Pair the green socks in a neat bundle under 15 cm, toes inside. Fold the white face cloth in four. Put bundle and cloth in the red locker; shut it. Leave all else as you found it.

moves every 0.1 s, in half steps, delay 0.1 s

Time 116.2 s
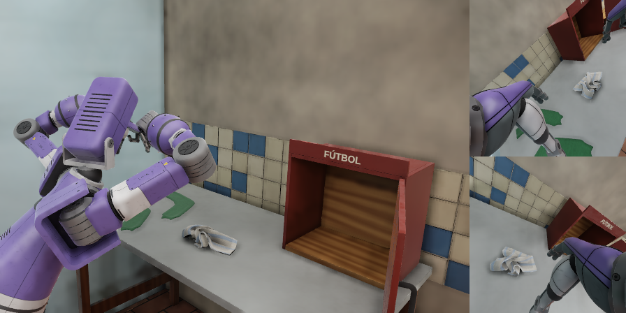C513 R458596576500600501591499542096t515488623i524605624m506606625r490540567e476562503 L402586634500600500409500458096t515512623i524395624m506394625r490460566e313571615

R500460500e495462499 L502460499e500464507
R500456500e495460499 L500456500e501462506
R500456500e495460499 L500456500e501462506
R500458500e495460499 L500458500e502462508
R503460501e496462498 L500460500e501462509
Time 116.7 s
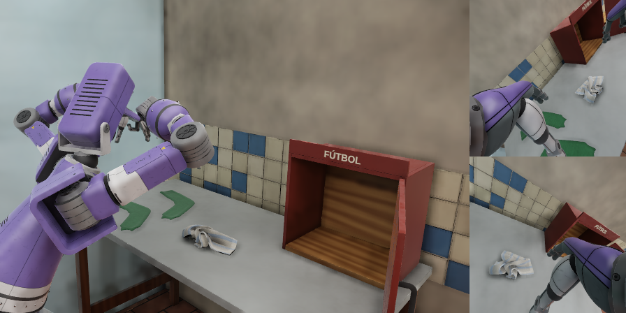C513 R458584576501600501591499542096t515488623i524605624m506606625r490540566e475549502 L402574634501600501409501458096t515512623i524395624m506394625r490460566e313559617

R503464501e496462498 L501464502e500460507
R500472500e496464498 L501470502498500501500e500462507
R500486500498500501500 L503482501e500478507
R503496501 L503496501e503492505
Le502502503
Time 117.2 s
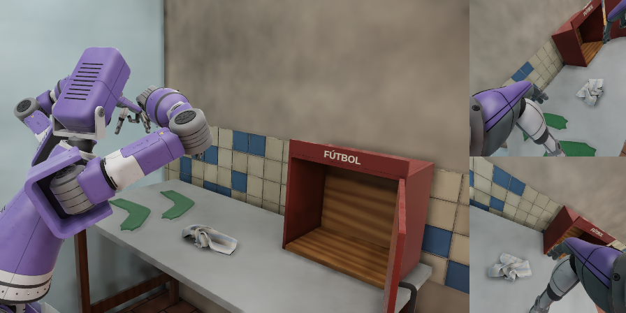C513 R458578576500600500591500542096t515488623i524605624m506606625r490540566e474543502 L402568634500600500409500458096t515512623i524395624m506394625r490460566e313552618

hold
hold
hold
hold
B501503503
B502508506
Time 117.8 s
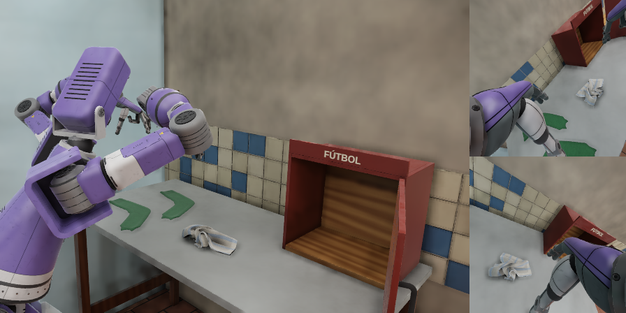C513 R458578576500600500591500542096t515488623i524605624m506606625r490540566e474543502 L402568634500600500409500458096t515512623i524395624m506394625r490460566e313552619

B503514511
B503520514
B504524518
B505528521
B506531524
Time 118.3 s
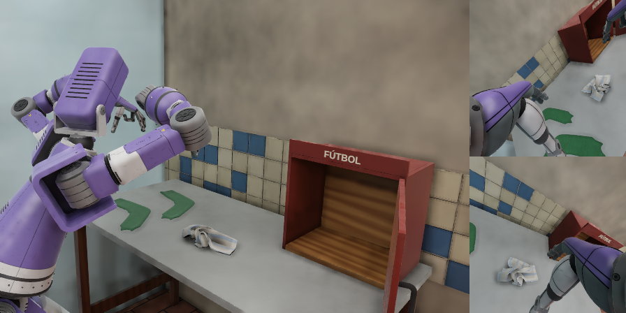C513 R452578591500600500588500547096t515488623i524605624m506606625r490540566e472543518 L393568646500600500412500453096t515512623i524395624m506394625r490460566e304552626

B506535527
B506537528
B506538529
B506538529
B507538529
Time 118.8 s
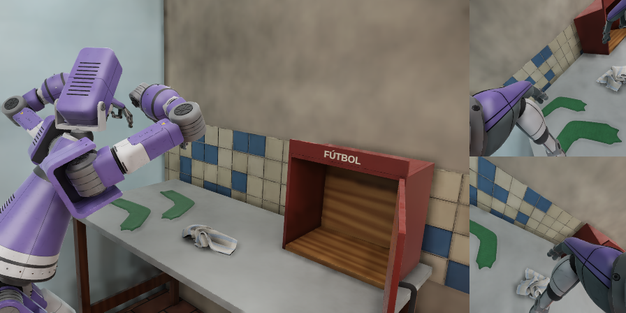C513 R440578615500600500584500555096t515488623i524605624m506606625r490540566e467543541 L376568664500600500416500445096t515512623i524395624m506394625r490460566e292552635

B507537529
B506536528
B505534526
B505530523
B505526520
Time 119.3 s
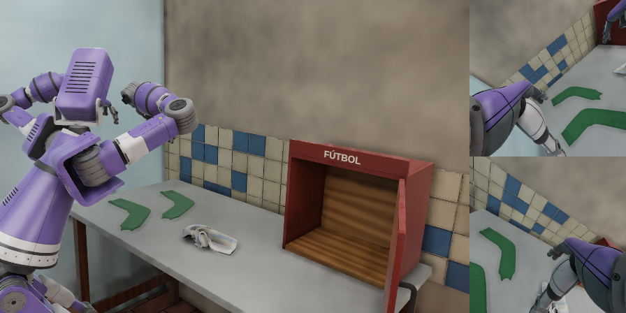C513 R424578640500600500578500563096t515488623i524605624m506606625r490540566e459543569 L356568682500600500422500437096t515512623i524395624m506394625r490460566e274552645

B504522517
B503518514
B503513510
B502507505
hold
